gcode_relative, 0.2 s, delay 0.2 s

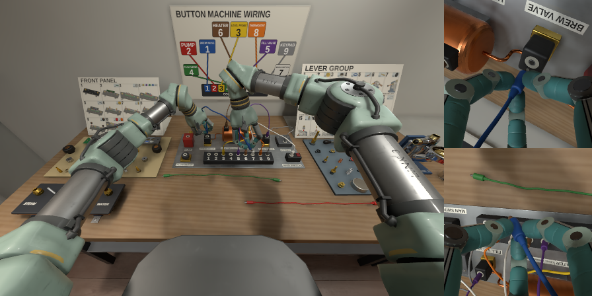R 545 -98 164, -15 -25 -96, 50 81 -30, 9, tips 0 -14 144, 10 7 145, -9 7 145. L 729 74 98, 34 -34 -87, -62 62 -49, 9, tips 0 14 144, 10 -7 145, -10 -7 144. Base. Head 0 42. Camera 111 0 548, 73 0 -68, 0 -100 0

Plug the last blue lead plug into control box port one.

T1 G91 G1 X0.0 Y0.0 Z0.0 A0.0 B0.0 C0.0 S0.0
T2 G91 G1 X-0.1 Y0.4 Z-4.8 A0.0 B-0.3 C0.0 S0.0
